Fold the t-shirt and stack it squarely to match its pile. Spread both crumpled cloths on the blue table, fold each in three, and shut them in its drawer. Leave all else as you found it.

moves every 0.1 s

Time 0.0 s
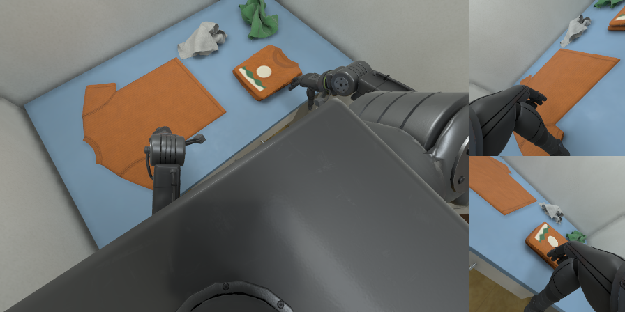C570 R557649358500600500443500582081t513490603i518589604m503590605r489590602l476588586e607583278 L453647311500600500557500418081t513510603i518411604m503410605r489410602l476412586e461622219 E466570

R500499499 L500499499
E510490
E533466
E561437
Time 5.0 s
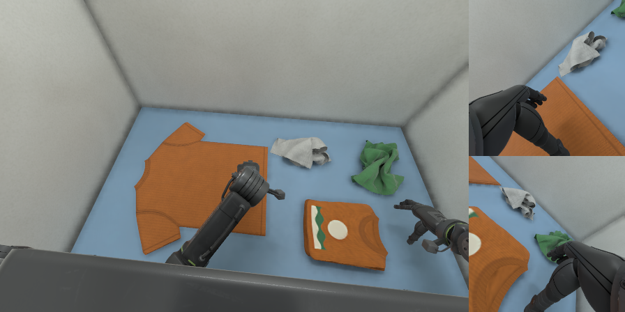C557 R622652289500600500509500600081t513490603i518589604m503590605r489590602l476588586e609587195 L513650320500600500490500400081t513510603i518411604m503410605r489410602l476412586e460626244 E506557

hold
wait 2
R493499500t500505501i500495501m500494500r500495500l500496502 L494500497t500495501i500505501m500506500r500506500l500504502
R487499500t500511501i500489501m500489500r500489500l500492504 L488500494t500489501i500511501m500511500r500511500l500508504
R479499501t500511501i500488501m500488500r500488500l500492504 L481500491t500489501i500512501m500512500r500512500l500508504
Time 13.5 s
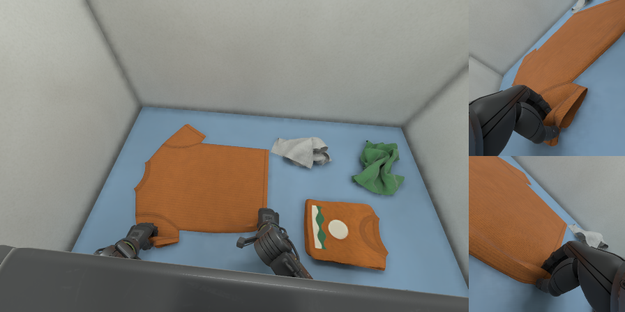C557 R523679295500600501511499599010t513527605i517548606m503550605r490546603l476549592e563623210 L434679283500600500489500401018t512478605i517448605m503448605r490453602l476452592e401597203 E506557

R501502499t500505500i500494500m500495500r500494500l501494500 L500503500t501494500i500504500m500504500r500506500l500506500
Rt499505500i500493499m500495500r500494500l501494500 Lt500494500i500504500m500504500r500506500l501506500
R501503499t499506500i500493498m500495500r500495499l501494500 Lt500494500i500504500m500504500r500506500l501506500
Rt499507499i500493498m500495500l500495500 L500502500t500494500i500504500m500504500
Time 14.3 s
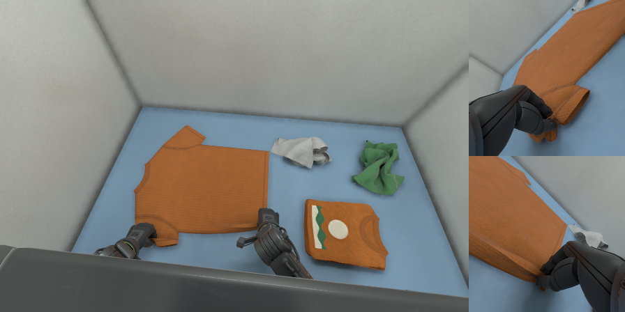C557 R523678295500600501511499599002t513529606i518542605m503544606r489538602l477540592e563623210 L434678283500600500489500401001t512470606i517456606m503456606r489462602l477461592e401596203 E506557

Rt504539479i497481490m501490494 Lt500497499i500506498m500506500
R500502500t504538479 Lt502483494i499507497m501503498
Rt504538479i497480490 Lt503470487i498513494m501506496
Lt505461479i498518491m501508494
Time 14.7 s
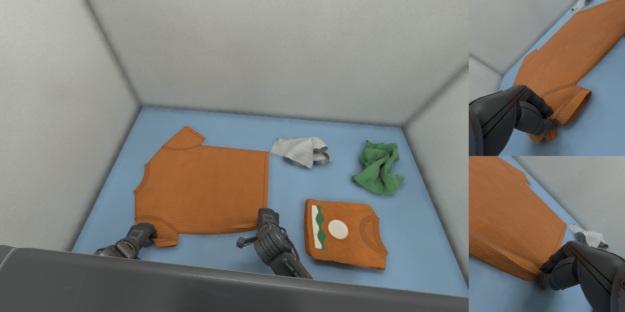C557 R523678295500600500511499599000t514531605i518543606m503544606r489538602l477540592e563623210 L434678283500600500489500401000t512469605i519457605m503458606r489462602l477461592e401596203 E506557

R501503500
R501503500 Li494515492
Li496517491
Li497518491
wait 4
R501502500
hold
hold
R501503500 L500503500
hold
L500502500
hold
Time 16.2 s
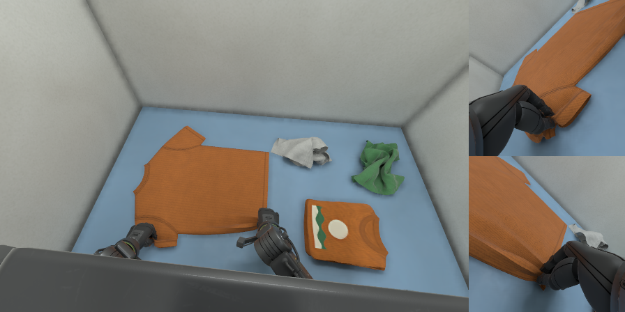C557 R523679295500600501511499599000t513531605i518543606m503544606r489538602l477540592e563623210 L434679283500600500489500401000t510467605i518458605m501457605r489462602l477461592e402597203 E506557

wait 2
R500502500e512500508
Re531500523
Re547498540
Re554495551
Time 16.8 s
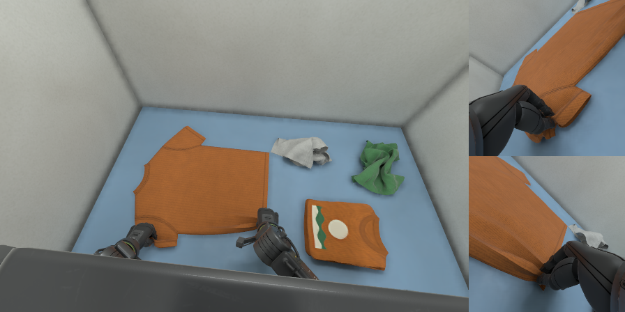C557 R522678295500600501511499599000t513532605i518543606m503544606r489538602l477540592e570623216 L434679283500600500489500401000t510467605i518458605m501457605r489462602l477461592e402597203 E506557

Re551490558
Re545486562
Re538483564
Re531480565
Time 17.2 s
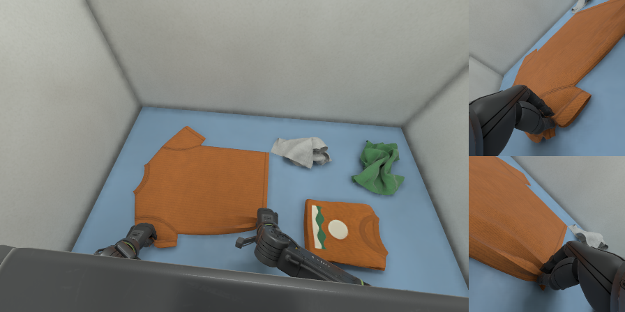C557 R522679295500600501511499599000t513532605i518543606m503544606r489538602l477540592e584620234 L434679283500600500489500401000t510467605i518458605m501457605r489462602l477461592e401597202 E506557

Re524477565
Re517475565
Re510472564
Re504470564
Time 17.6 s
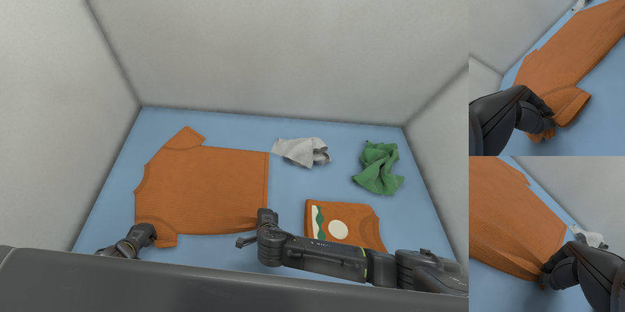C557 R522678295500600501511499599000t513532605i518543606m503544606r489538602l477540592e591613255 L434678283500600500489500401000t510467605i518458605m501457605r489462602l477461592e401596202 E506557

Re497468564
R502503499499500500500e490466563
Re482465562
R503502500e483470548 L500501501
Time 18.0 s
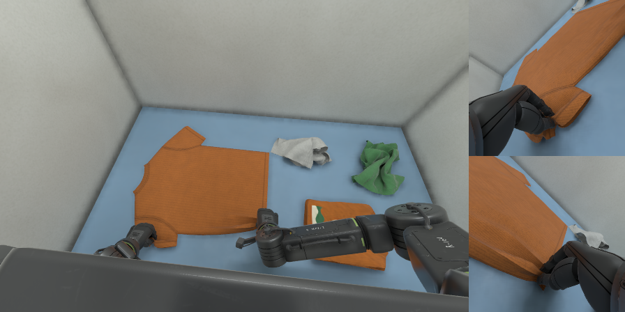C557 R522679295499600501510499599000t513532605i518543606m503544606r489538602l477540592e588603275 L434679283500600500489500401000t510467605i518458605m501457605r489462602l477461592e401597202 E506557

R504502500498500499500e488480530 L500500501
R503501500 L500497502499500500500
R503500500498500499500 L501495502
R502499501497500500500 L501492504498500501500
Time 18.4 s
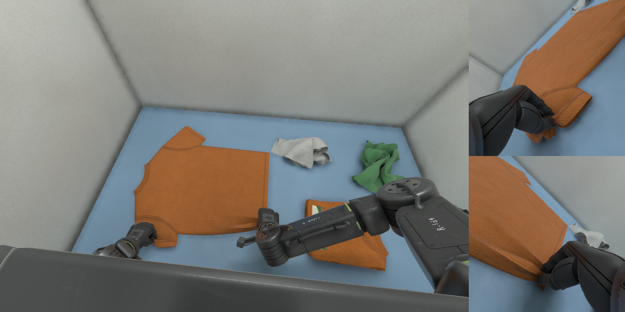C557 R523678295500600500510500599000t513532605i518543606m503544606r489538602l477540592e586597282 L434678283500600499489499401000t510466605i518458605m501457605r489462602l477461592e401596203 E506557

R502498501497500500500 L501490505498500501500
R501497502496500500500 L501487507497500501500
R501496502496500500500 L501486508497500500500
R501496502495500501500 L502484510496500500500
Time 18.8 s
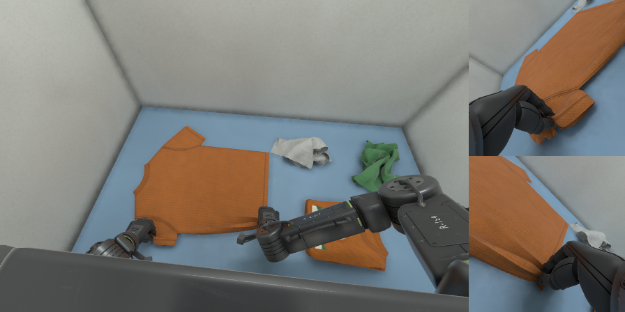C558 R523678295500600496510504599000t513532605i518543606m503544606r489538602l477540592e586596283 L434674285499600497489497401000t510466605i518458605m501457605r489462602l477461592e398596205 E506557

R501495503494500501500 L502484511495500500500
R501495504493500501500 L502482514494500501500
R501494505491500501500 L502482516493500501500
R501494506490500501500 L502481518492500501500
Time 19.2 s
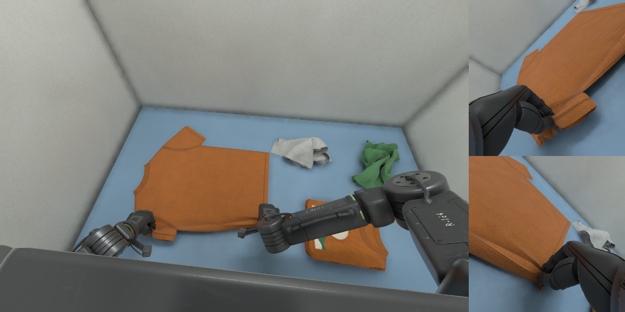C558 R523676296499599488510512599000t514532605i518543606m503544606r489538602l477540592e588594284 L434669289499600491489491401000t510466605i518458605m501457605r489462602l477461592e394595211 E506557

R501494507489500501500 L503482520491500501500
R502494507489500501500 L503483522491500501500
R502494507488500501500e502486509 L503485523490500501500
R502494507488500502500e501485510 L503486524490500501500
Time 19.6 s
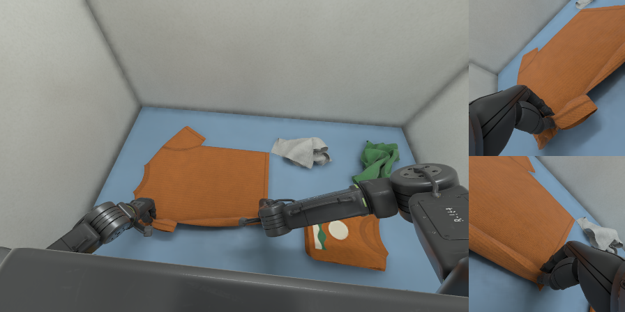C558 R523674298498597476510524597000t514532605i518543606m503544606r489538602l477540592e589590286 L435664296498598481490480402000t510466605i518458605m501457605r489462602l477461592e391597222 E506557

R501495507487500502500 L503488524490500501500
R501496508487500502500 L503489526490500501500
R501496508487500501500 L504491526489500501500e502509543
R501496508487500501500 L504493527489500501500e501505547
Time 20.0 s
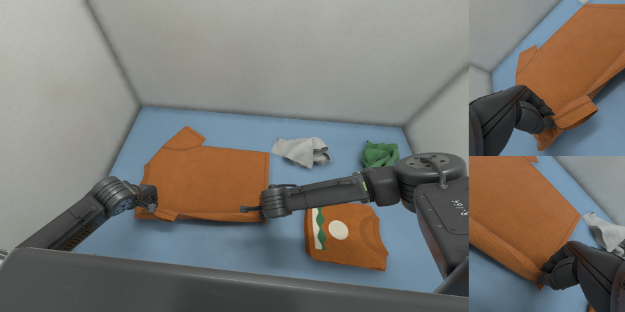C558 R524673300496593462510538592000t514532605i518543606m503544605r489538602l477540592e589586289 L436660303497595469490469405000t510466605i518458605m501457605r489462602l477461592e391600234 E506557

R502497508486500501500 L503494527489500501500e500501548
R502498508486500502500 L503496527489500501500e502499547
R501498508486500502500 L503498526489500501500e505499546
R501498508487500502500 L503501526489500501500e508499544
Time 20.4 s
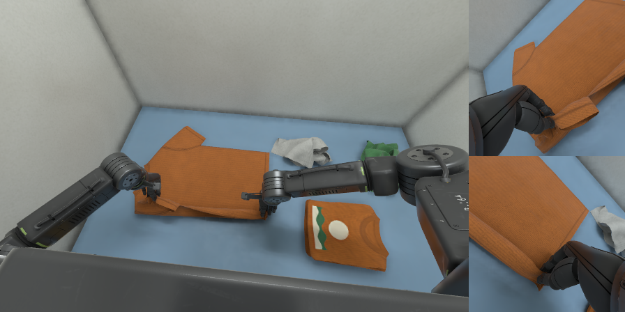C558 R524672302495586448509552585000t514532605i518544606m503544605r489538602l477540592e588583291 L437659312496590457490457410000t510466605i518458605m501457605r489462602l477461592e391600249 E506557

R501499508487500502500 L503503526489500501500e508496545
R502500507487500501500 L503504525490500501500e508493545
R502501507487500501500 L503506525490500501500e509490544
R501501507488500501500 L503508524490500501500e511491541
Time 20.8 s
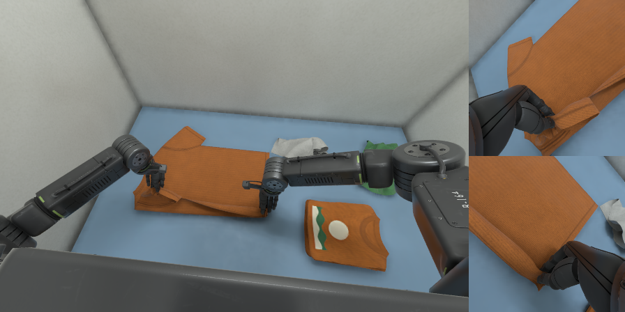C558 R524672305494577436508564576000t514533605i518544606m503543605r489538602l477540592e586582292 L438660320495584446491446416000t510466605i518458605m501457605r489462602l477461592e394598263 E506557

R501501507489499502500 L502510523491499501500e514493538
R501502506489500502500 L502511521492500501500e516496534
R501502505490500501500 L503512519492500501500e518497531
R501503504490500501500 L503513517493500501500e518498529
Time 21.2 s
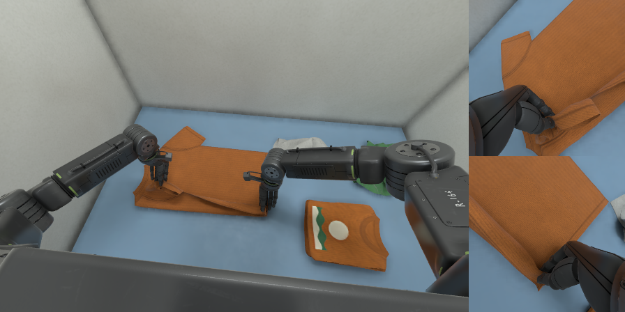C558 R524672307493568427507573568000t514533605i518544606m503543605r489538602l477540592e582583293 L438664327494578438492438422000t510466605i518458605m501457605r489462602l477461592e398597274 E506557

R501503504492500501500 L503514516494500501500e518497527
R501503503493500501500 L502514514495500501500e517498524
R501502503494500501500 L501513512496500501500e517498520
R501502502495500501500 L501512509496500501500e516499517
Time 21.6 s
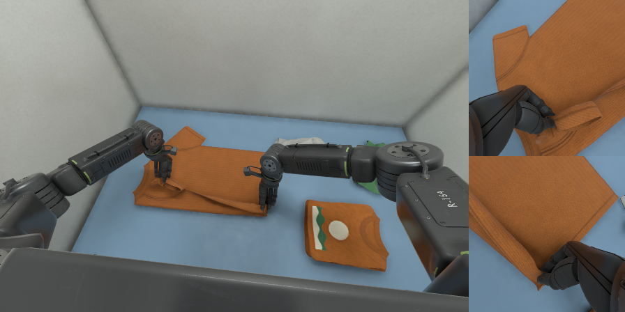C558 R524673308492561421506579561000t514533605i518544606m503543605r489538602l477540592e580585293 L439668331493573432492432427000t510466605i518458605m501457605r489462602l477461592e404596282 E506557

R501502501496500501500e491500503 L501511507497500501500e514499514
R501502500497500500500 L502510505e512499512
R501502500498500500500 L501508504498500500500e510499510
R501502500498500500500 L501507503e508499509
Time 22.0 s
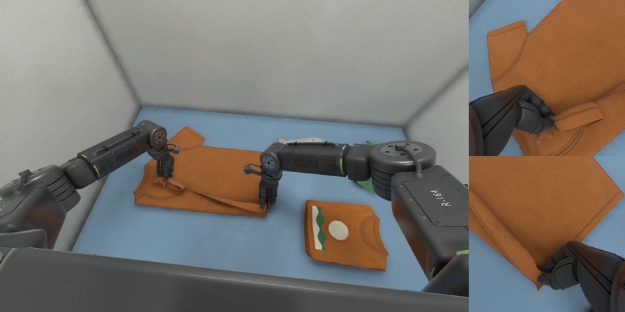C558 R524674308492558419506581558000t514533605i518544606m503543605r489538602l477540592e577585294 L439672334493571430493430429000t510466605i518458605m501457605r489462602l477461592e407595286 E506557

R501501500 L501505502e507498508
L500503501e505498506
L501501500500500501500
hold
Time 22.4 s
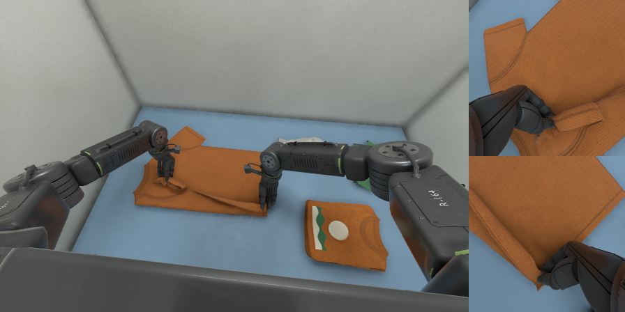C558 R524674309491557418506582557000t514533605i518544606m503543605r489538602l477540592e577585294 L439674334493570429493429430000t510466605i518458605m501457605r489462602l477461592e409595288 E506557

hold
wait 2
L500499498
R500499498
hold
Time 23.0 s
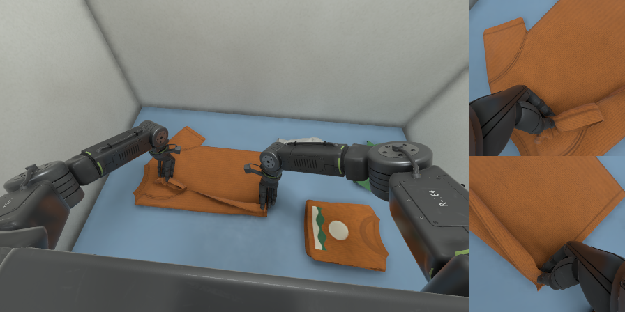C558 R524674309491557418506582557000t514533605i518544606m503543605r489538602l477540592e577585294 L439674334493570429493429430000t510466605i518458605m501457605r489462602l477461592e409595288 E506557

L501499498
hold
hold
L500499499
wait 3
Rt504533482i498481491m501492496r500502500l500501500 Lt506468483i498516492m503509495r500499500l499498500
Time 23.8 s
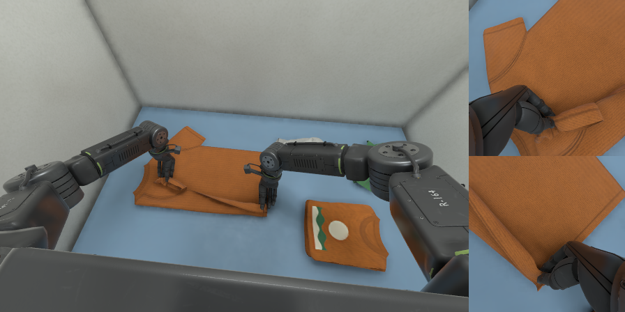C558 R524674309491557418506582557000t514533605i518544606m503543605r489538602l477540592e577585294 L439674334493570429493429430000t510466605i518458605m501457605r489462602l477461592e409595288 E506557

Rt501518491i499495497m501500498r500507501l499506500 Lt504483492i499505497m502502498r500493501l497491501
Rt500498498i500506499m500510500r499515501l499514500 Lt503503499i500491500m502491500r500488501l499485500
Rt499489500i500510500m500510500r499516500l500515500 Lt502512500i500487500m501488500r500481502l500484500
Rt499486500i500513499m500512500r500511500l500512500 Lt502515500i499486499m502488499r500486500l501490499
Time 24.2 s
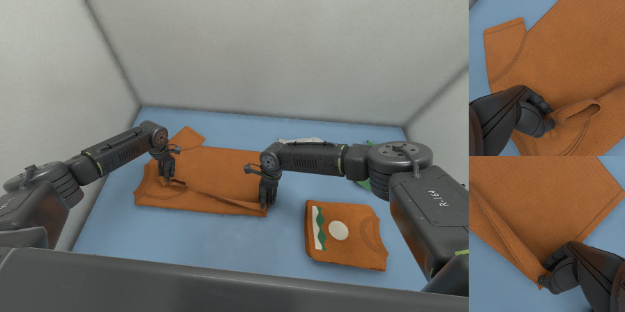C558 R524674309492557418506582557010t513529604i518551606m503552605r489552602l476553592e577585294 L439674334493570429493429430011t512471604i518449605m503447605r489447603l476446592e409595288 E506557

Ri500509499r501507499 Lm501493500r500492499l501494499
Rt500495500i500504499m500504500r501503500l501504500 Lt500505500i500497500
Rt500499500i500499500 Lt500501500l501498500
Rt500501500m500499500 Lt500499501m500501500
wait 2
